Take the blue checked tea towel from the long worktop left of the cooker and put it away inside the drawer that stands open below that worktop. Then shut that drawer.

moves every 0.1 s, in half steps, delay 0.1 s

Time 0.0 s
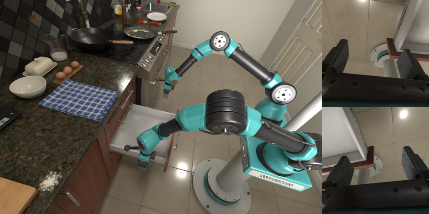C545 R537710497500600500528500596094 L505706348500600500528500596094

hold
L496486505501500503500
L488466512502500505500
L477442522502500510500
L469424530502498514500
L463408534503498517500
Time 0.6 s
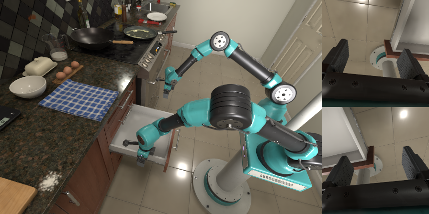C545 R537710497500600500528500596094 L501697352495600501528500596094

L462406535506500516500
L461406537506500516500
L461404537505498518500
L462404535505498518500
L464406536504498515500
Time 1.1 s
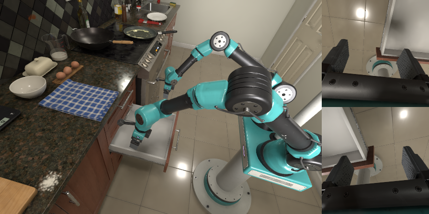C545 R537710497500600500528500596094 L491671361479598506526500597094

L461404537503498517500
L461406537505500518500
L458408538505500518500
L452412542503498517500
L445420548503498517500
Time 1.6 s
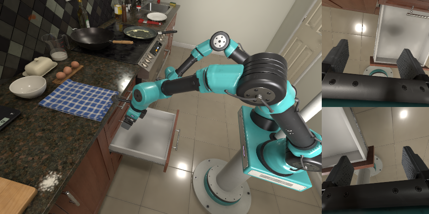C545 R537710497500600500528500596094 L480646372464593509525501597094

L437432552505498518500
L428450557506498516500
L420470560506500516500
L414490564505500518500
L411506561504498520500
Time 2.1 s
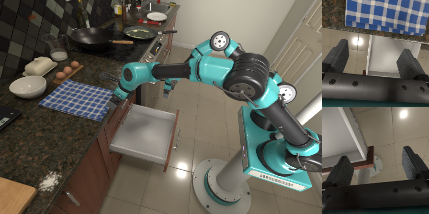C545 R537710497500600500528500596094 L461631387450586513524500597094

L417520552502498514500
L424532542502500510500
L436540530501500507500
L450540519
L467530509
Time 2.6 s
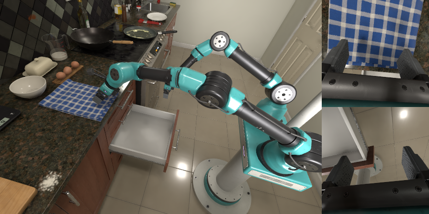C545 R537710497500600500528500596094 L440638399442580514523500597094

L486514502
L496504500
hold
hold
L496520500
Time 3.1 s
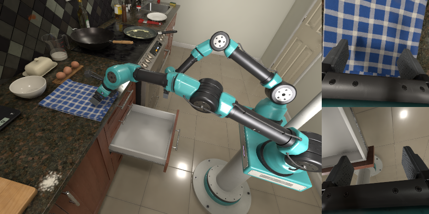C545 R537710497500600500528500596094 L438641400442580514523500597094

L493538501
L493542501
L496528500
L497526501
L497518501
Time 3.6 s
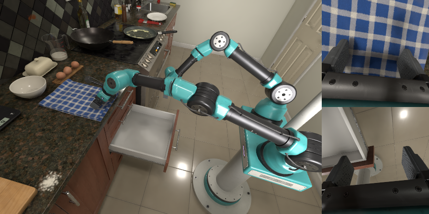C545 R537710497500600500528500596094 L436649400442580514523500597094

L497516501
hold
hold
L499512502500500500490
L499510502500500500490
